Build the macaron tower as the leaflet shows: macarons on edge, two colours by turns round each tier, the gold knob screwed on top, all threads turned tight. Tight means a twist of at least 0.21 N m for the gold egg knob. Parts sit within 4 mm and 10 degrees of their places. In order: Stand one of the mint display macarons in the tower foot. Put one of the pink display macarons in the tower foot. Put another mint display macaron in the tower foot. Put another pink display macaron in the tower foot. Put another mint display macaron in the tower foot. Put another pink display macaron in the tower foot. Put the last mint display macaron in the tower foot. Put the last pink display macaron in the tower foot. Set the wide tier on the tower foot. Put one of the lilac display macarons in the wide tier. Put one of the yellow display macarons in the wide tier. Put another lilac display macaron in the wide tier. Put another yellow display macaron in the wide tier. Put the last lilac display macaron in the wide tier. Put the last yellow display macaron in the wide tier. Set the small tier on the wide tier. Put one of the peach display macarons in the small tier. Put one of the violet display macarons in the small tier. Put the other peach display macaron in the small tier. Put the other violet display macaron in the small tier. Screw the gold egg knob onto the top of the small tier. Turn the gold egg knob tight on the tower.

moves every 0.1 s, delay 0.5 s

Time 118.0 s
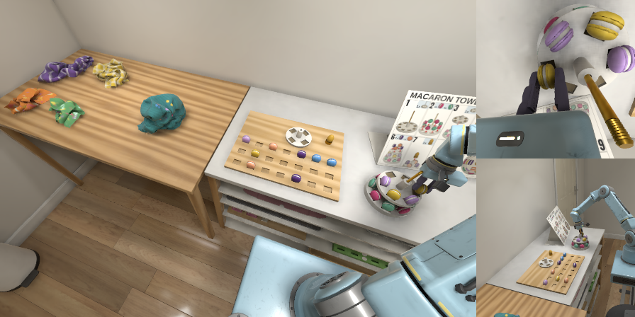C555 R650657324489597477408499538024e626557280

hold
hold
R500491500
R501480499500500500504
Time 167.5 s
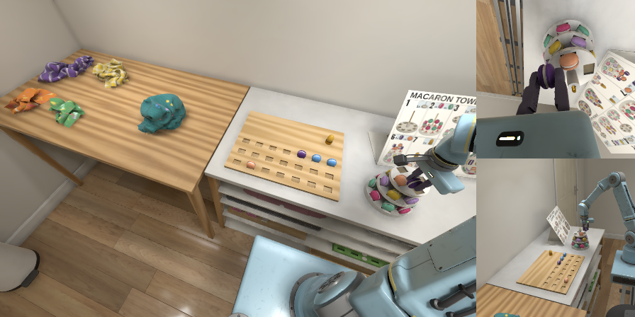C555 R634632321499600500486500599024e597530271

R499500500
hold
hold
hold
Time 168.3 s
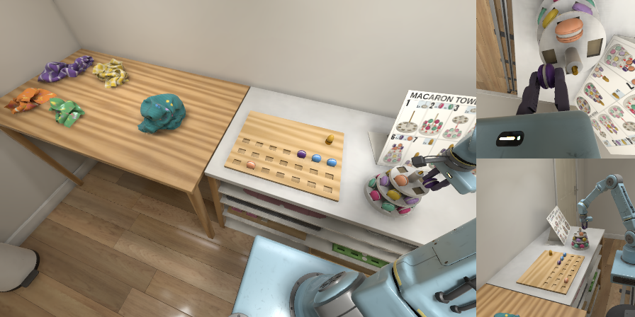C555 R642635322500600500485500599024e601533272

R499514500
R500509500500500500510
R500504500500500500508
hold
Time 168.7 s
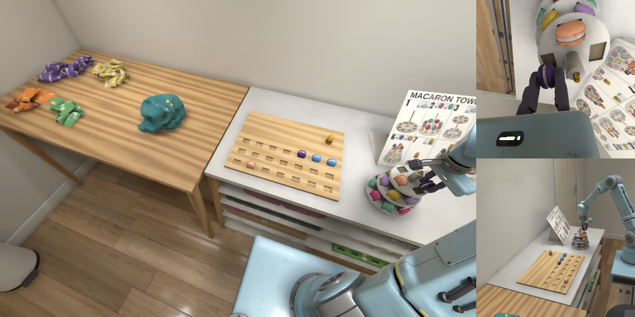C555 R642640322500600501484499599024e605535273

hold
hold
hold
R500490500
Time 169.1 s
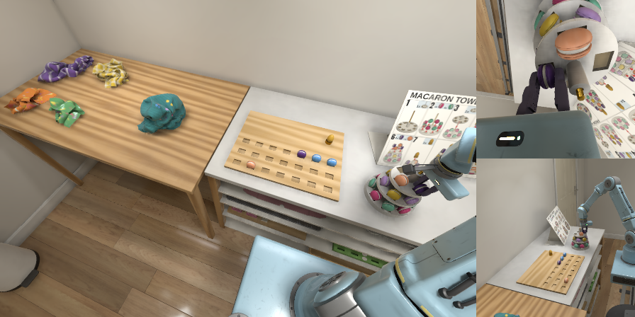C555 R642645322500600501484499599031e606537275

R499480499500500500504
R495475494
R489477491500501500500
R472486497500502500500
R454496507500503500500
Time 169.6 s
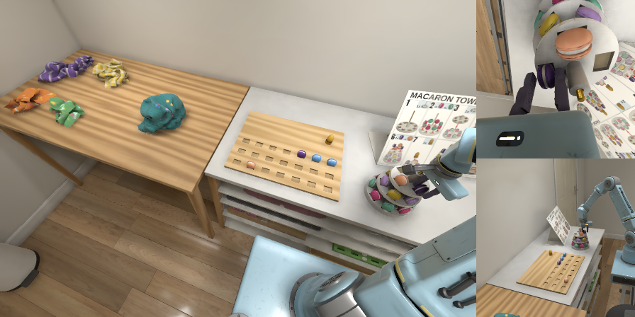C555 R642643322500600501484499599032e606537274

R442504516500505500500
R440508519500507500500
R439511522500508501500e479497517
R439512523500508501500e481500519
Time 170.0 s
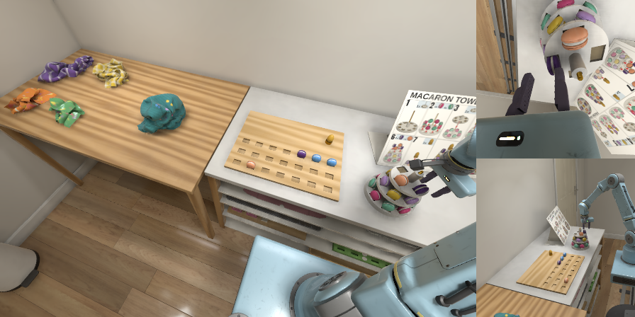C555 R636634320500600501486499599036e598530270

R440512523500508500500e479502522
R439512524500509500500
R439512524500509500500
R440512524500509500500
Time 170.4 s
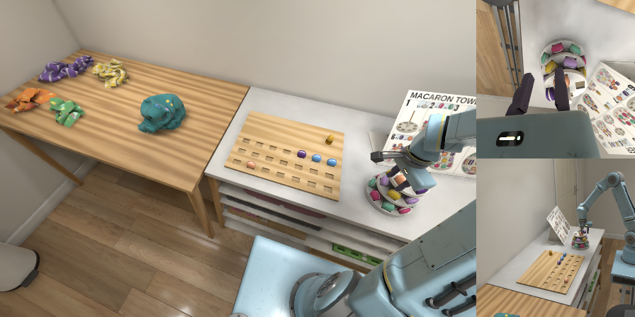C555 R610637328500600501495499600036e587527276

R439512524500509501500
R439512524500508501500
R440512524500508500500
R439512524500509500500e468514526
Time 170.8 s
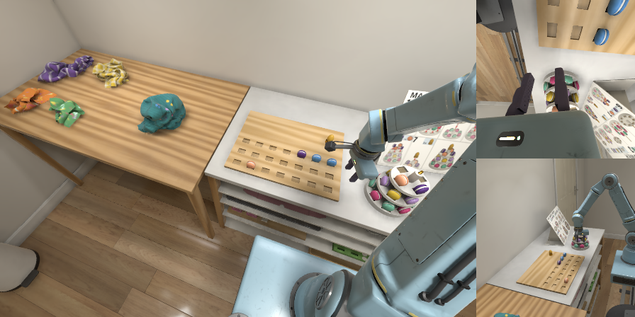C555 R584643339501600500508500600036e576529287

R440513524500508500500e468516524
R440514524500508500500e465518524
R441515523501507500500
R444516522501505500500
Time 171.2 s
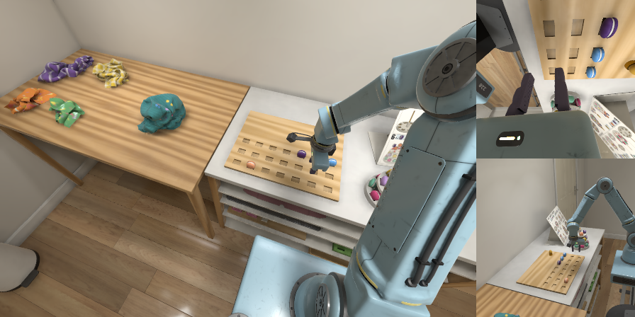C555 R556648349500600500522500598036e562533299

R453517519
R464518515500501501500
R480517508
R493514503
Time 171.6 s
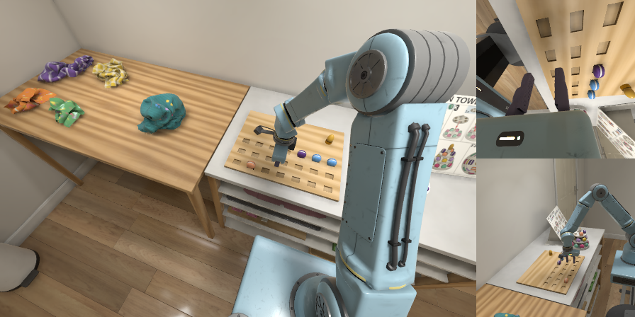C555 R530654360500600500533500594036e547541310

R500507501
R500502500
hold
hold
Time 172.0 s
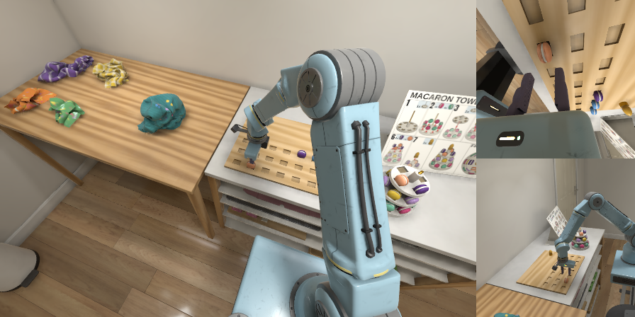C555 R514662366500600499536501593036e536550317

hold
R500507498
R499514496
R498519497
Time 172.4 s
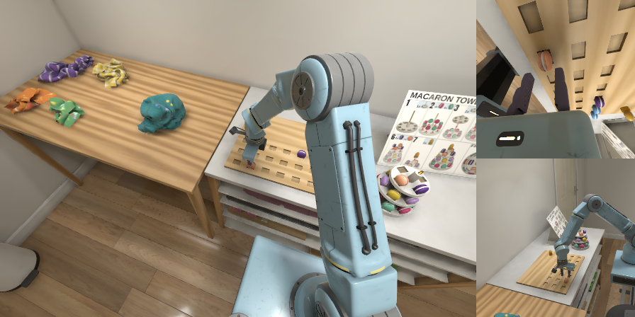C555 R514664367500600500536500593036e536551318

R498519497
R499516498
R499510499
R500505499
hold
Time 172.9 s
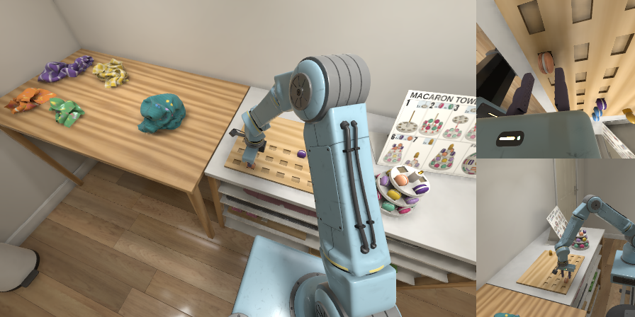C555 R513668365500600499536501593036e534553320

hold
R500500500500500500484
hold
hold
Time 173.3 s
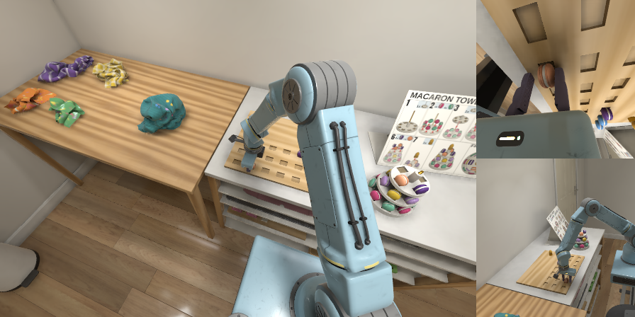C555 R513674365500600500536501593036e533556322

hold
hold
hold
R500500500500500500494
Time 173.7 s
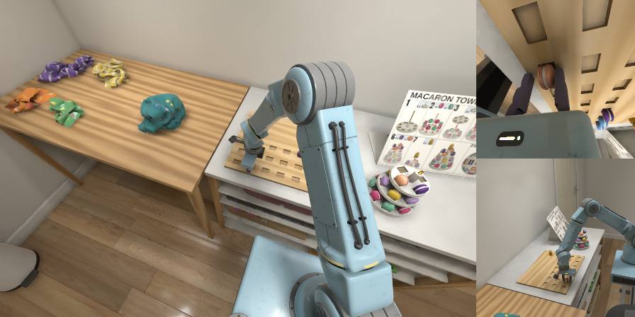C555 R513674365500600500536501593032e533556322

hold
hold
hold
hold
R500490500e505494496
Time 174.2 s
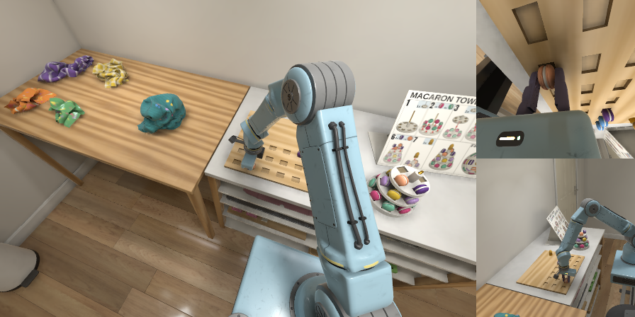C555 R513674365500600500536501593024e533556322

R502479499500499500500e508486491
R516471496500497500500e517478486
R532469492500493500500e528474483
R548469489500487500500e539473480
R555473486500480500500e544476479
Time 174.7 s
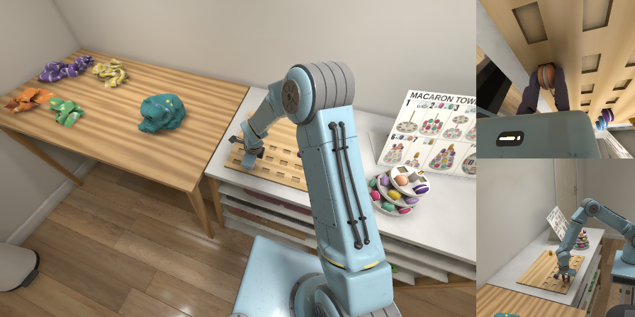C555 R513672365500600500536500593024e534555321

R559477485499474500500e547479479
R562479485499469500500e548482477
R561481485499468500500e546485476
R561481485500468500500e544487474
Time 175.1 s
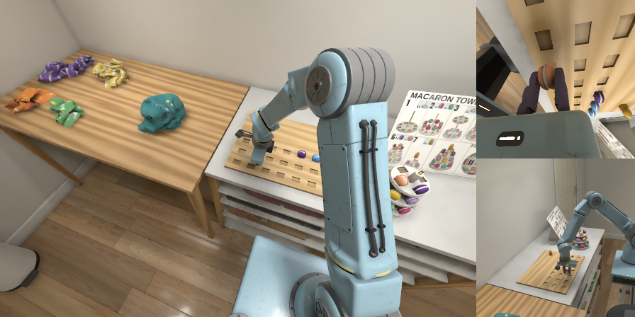C555 R526659361500600500525500597024e545545314

R561481485500467500500e541489472
R561482485500467500500e538492470
R559482485500469500500e535494471
R559481485500469500500e533495471
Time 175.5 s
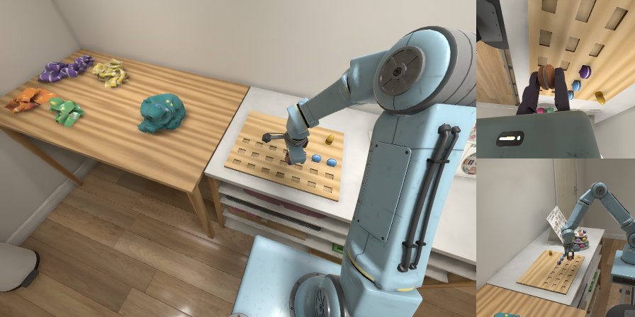C555 R552650355500600500481500598024e566537303

R559482486500469499500e530497472
R558483487500469499500
R557482486499469500500
R558482486499468500500
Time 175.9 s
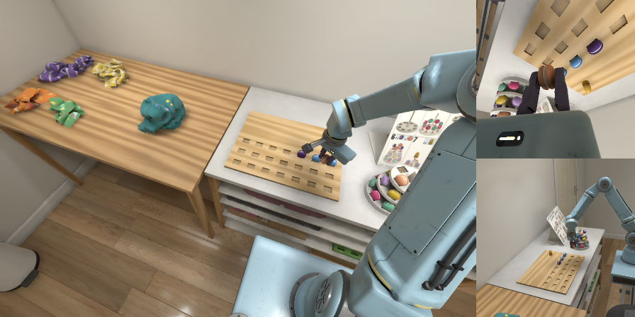C555 R579641348499600500437500578024e583532290

R560483486500469500500
R561484485500470500500
R561489485500474500500e529511480
R561495486500479500500
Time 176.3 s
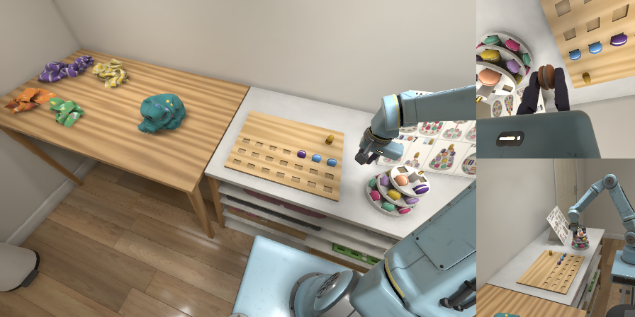C555 R605633341500600500409500541024e595532278

R551506488500487500500
R536518491500493500500
R519521495
R507517498
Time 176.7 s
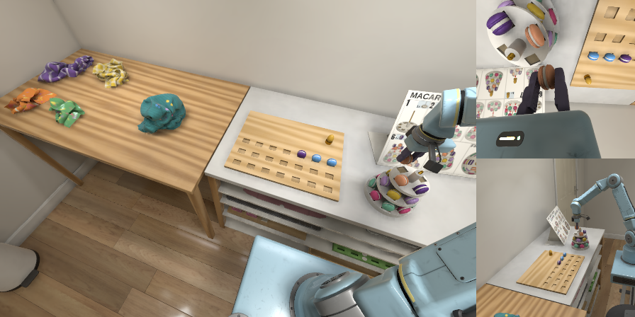C555 R631627334500600500400500498024e606535268

R500510500
hold
R500501500500499500500
hold
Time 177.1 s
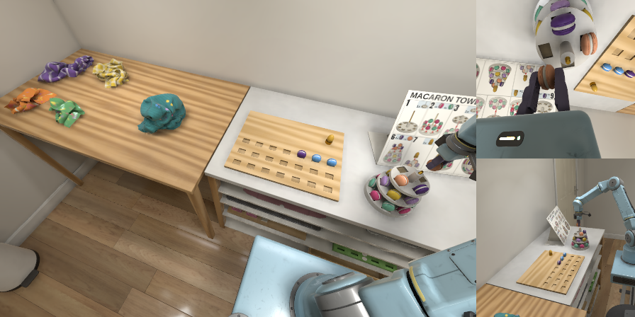C555 R648632330499600500401499485024e616542266

hold
R500507499
R501515498
R501520498
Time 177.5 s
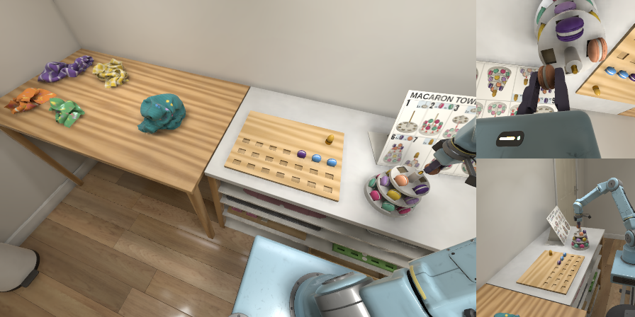C555 R648635330500600500401500484024e617543267

R500519499
R500515500
R500509500500499501510
R500504499500500501508
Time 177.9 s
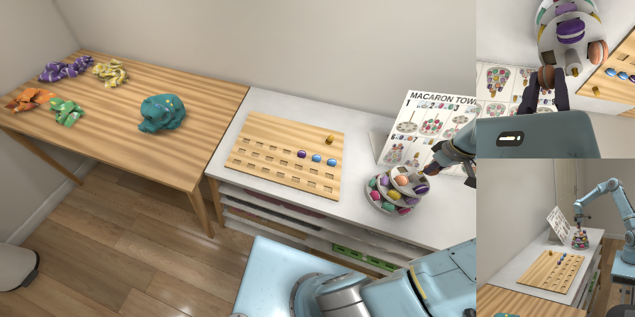C555 R648638329500600500401500484024e618544267

R500501500500500500500
R500500500
hold
hold
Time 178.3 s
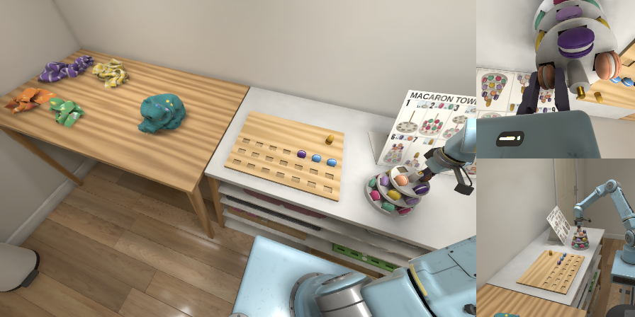C555 R649645329499600500401499483026e621547269

hold
hold
R500491500
R501480501500500500504
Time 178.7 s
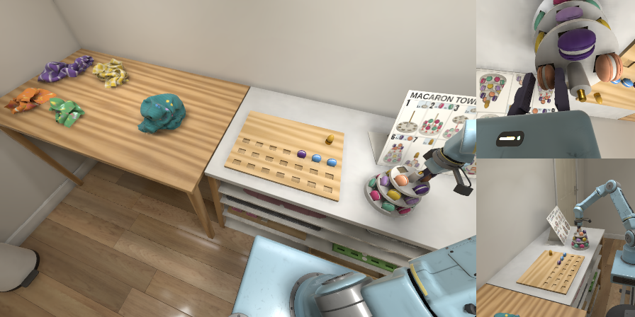C555 R649645329499600500401499483032e621547269

R504467503500499500500e493490492
R505461506500497500500e492490493
R493470511500495500500
R476484518500492500500
R460500524500486500500
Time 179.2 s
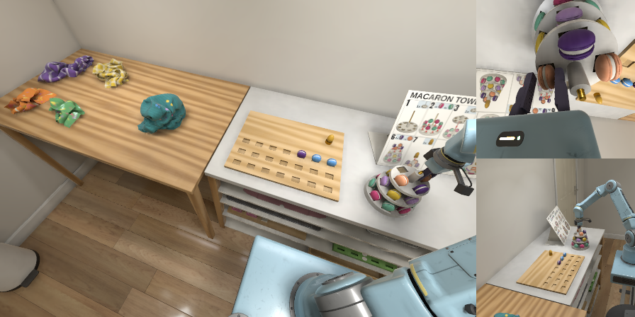C555 R649642329499600500401499483032e619545268

R449511526500481500500
R443519526500479500500
R443521525500478500500e494506523
R444521524500478500500e495508525
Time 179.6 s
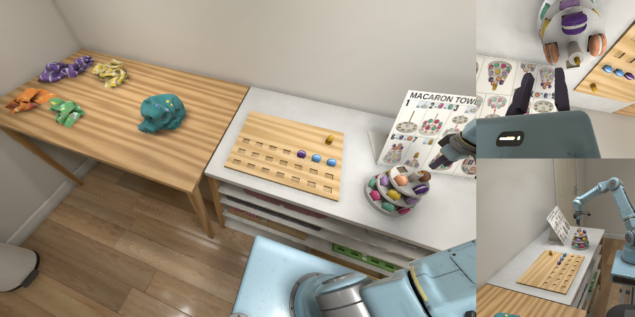C555 R647629333499600500402499478036e615541268

R444521524500478500500e493509529
R443521524500479500500e490511532
R443522524501479500500
R444521524501479500500
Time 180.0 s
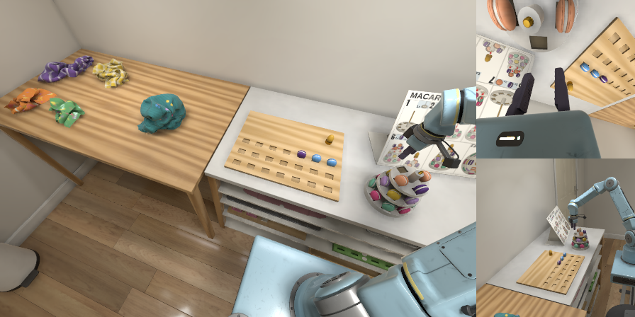C555 R625634344500600500413500451036e611542277

R445521524500479501500
R446523524500481501500
R449524522500485500500
R458524518500491500500e483521532
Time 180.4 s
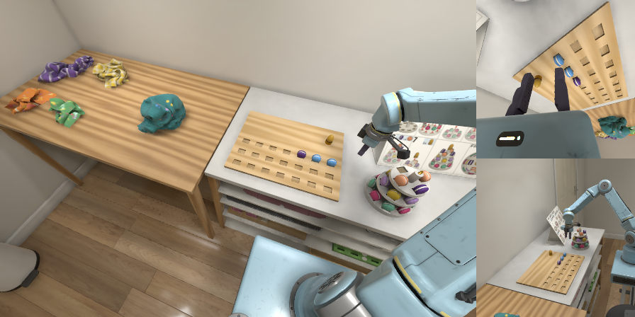C555 R600643355500600499433500425036e607546291

R470523513501496500500e489520525
R484520507
R493514502
R499507500500500500500
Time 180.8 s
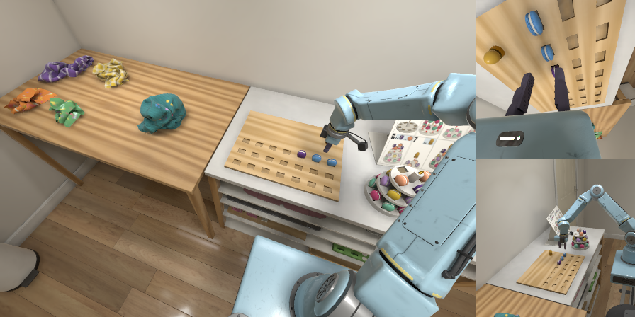C555 R576653366500600499458499409036e599554307

hold
hold
hold
hold
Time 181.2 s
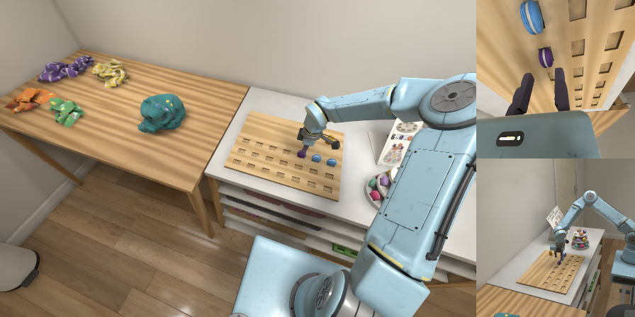C555 R565663371500600500464500407036e596561315

R502507501
R503514502
R502520503
R501520503
R501517502
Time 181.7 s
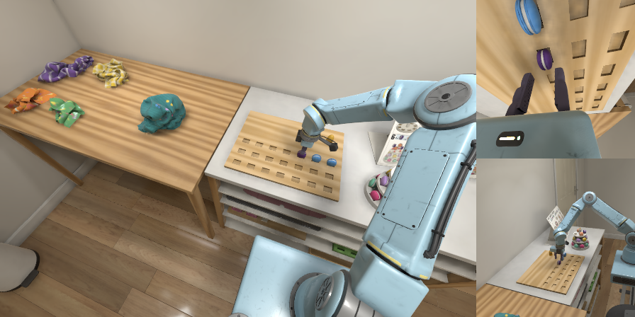C555 R565664371500600500464500407036e596561315

R501511501
hold
R500501500
hold
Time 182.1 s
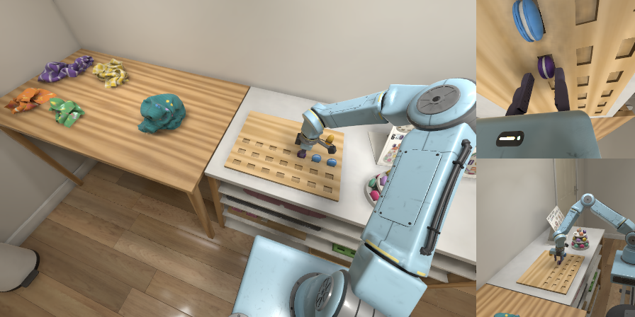C555 R566671372500600500464500407036e596566319

R500500500500499500484
hold
hold
R500500501
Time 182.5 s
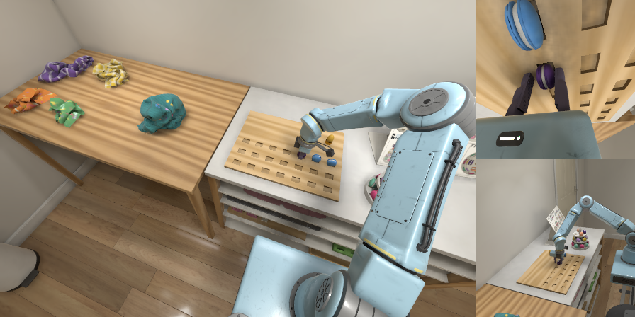C555 R566674372500600500464500407036e596568320

hold
R500500500500501500494
hold
R500500500500500500500
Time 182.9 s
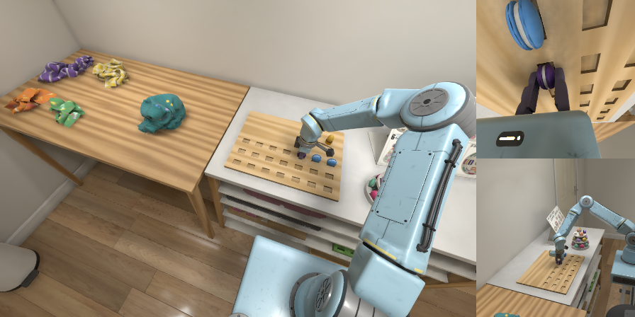C555 R566674372500600500465500406024e596568320

hold
hold
R500490500
R503479499
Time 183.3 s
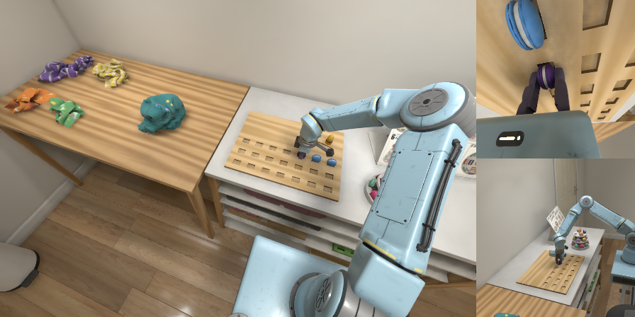C555 R566674372500600500464500407024e596568320

R513469494500498500500
R526464488500496500500
R540465481500492500500e525477463
R549469476500489501500
R555473474499487501500
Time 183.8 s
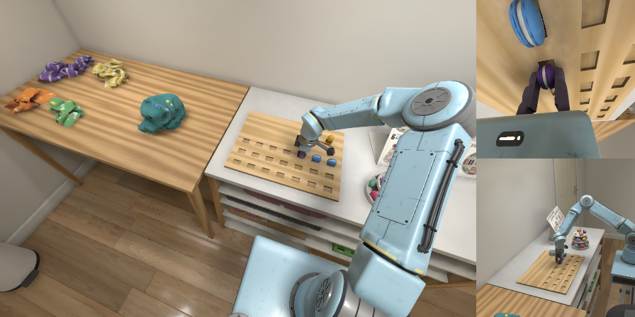C555 R567670372500600500464500407024e596565318

R555474473499487500500
R554475473500487500500
R556474473500486500500e521488457
R555475474499487500500e519492460
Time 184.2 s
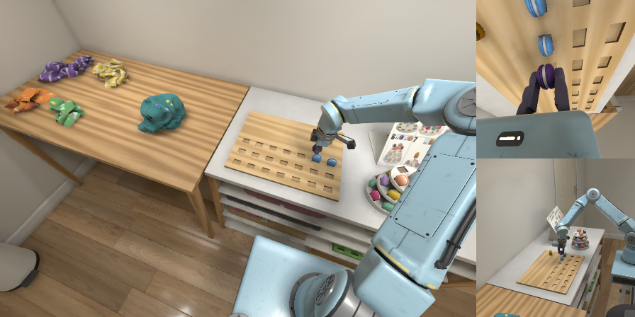C555 R582655364500600500475500403024e605555303

R555476474499487500500e516493462
R555476474500488500500e513495464
R553478475500490500500e511497468
R545488478499493500500e510501476
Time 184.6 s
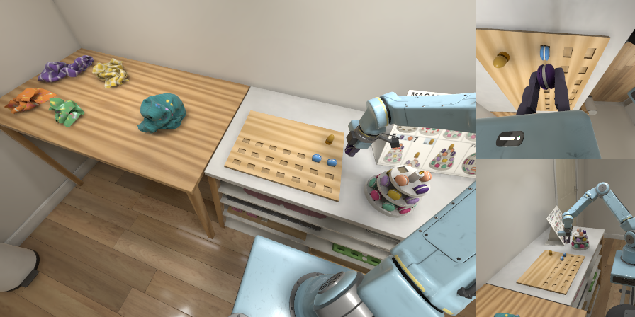C555 R606643352500600500496500400024e615548284

R535497483
R521505490500499500500
R508510497
R501508500
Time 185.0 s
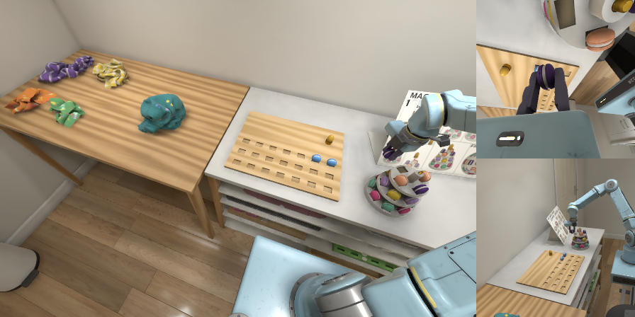C555 R630633340500600500513500401024e620546268

hold
hold
hold
hold
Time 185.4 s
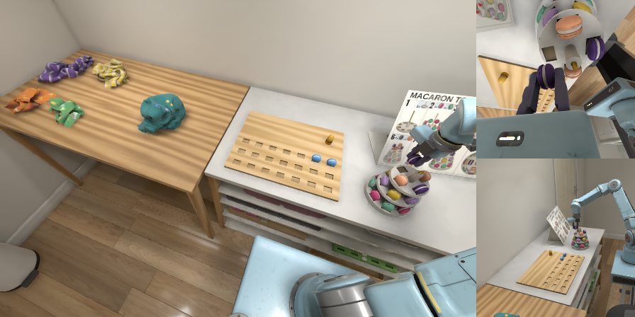C555 R640634335499600500516500401024e624548264

R500508500
R499516499500501500500
R499521499
R499519500
R500515501
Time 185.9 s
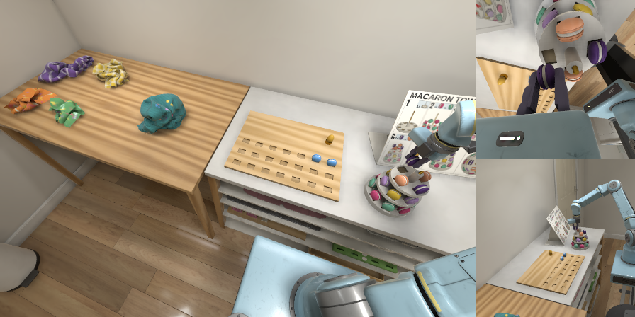C555 R640635335500600500516500401024e624548264

R500509500500500500510
R499504500500500500508
hold
R500500500
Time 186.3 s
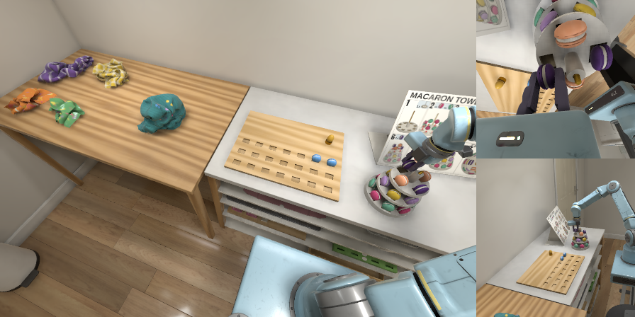C555 R640642335500600500515500401024e626552265

hold
hold
hold
R500490500
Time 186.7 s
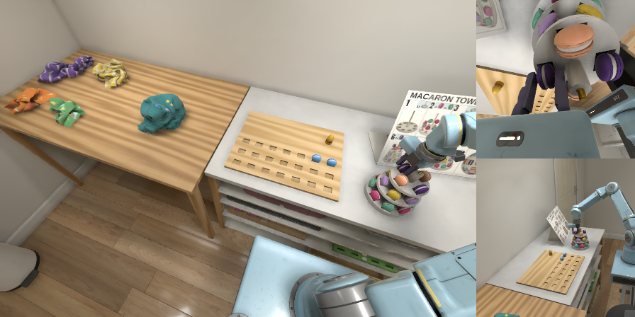C555 R640645335500600500515500401032e627553266

R500480501500500500512
R496474505
R492476513
R481489528500498500500e494502519
R471505541500495500500e497512533
R465516549500494500500e496518544
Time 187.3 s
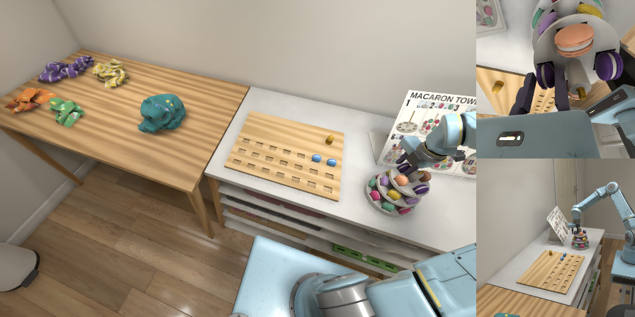C555 R640642335500600500515500401032e625551265

R464520551500494499500e494521548
R463522552500494499500
R464522551500494500500
R463522551501494500500
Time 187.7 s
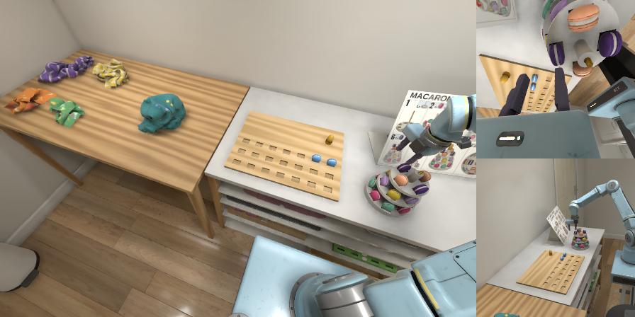C555 R634635344499600500518500402044e623551273

R465524548501494500500
R472525539500496500500
R480525528
R489521516501499500500
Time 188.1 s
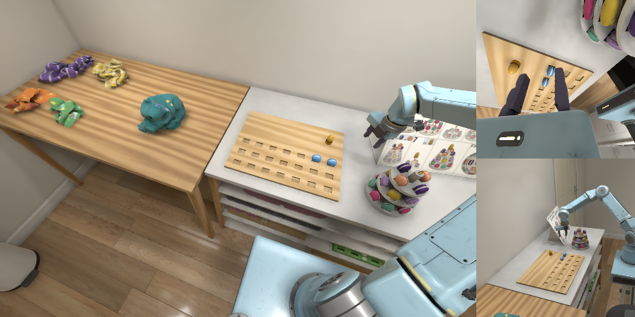C555 R618644366500600499527499404044e619561295

R496516506e502513506
R501508500
hold
hold
